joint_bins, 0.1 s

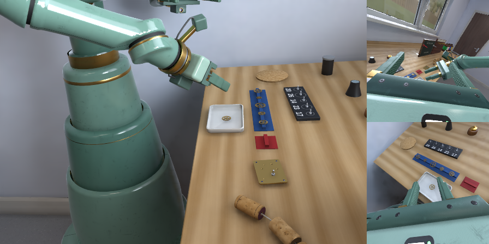R joints -25 13 -13 91 59 -23 127, 285 -161 105, 64 42 -64, 55 -83 0, 44. L joints -22 2 -10 94 120 -67 93, 276 7 264, 41 -91 1, -90 -40 15, 110. Torso joints 511. Camera 178 -866 401, 3 88 -48, 99 -9 -10

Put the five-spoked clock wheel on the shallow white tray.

done
